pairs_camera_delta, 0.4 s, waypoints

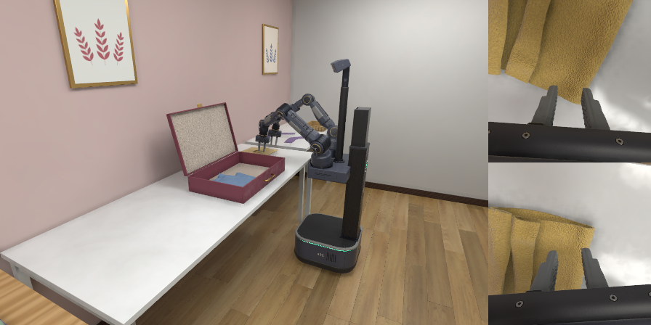R 261 -166 2602, -8 93 36, 96 17 -23, 30. L 143 -102 2413, -8 93 37, 96 18 -22, 30. Base. Camera 1501, -2 -95 -31

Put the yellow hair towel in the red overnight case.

R: position x=+13 y=+12 z=-1 rotation rx=-1.3 ry=+14.4 rz=+5.1 | L: position x=+10 y=+13 z=-6 rotation rx=-1.7 ry=+14.6 rz=+5.1 | base forward=+0 left=+0 turn_left=+0.0
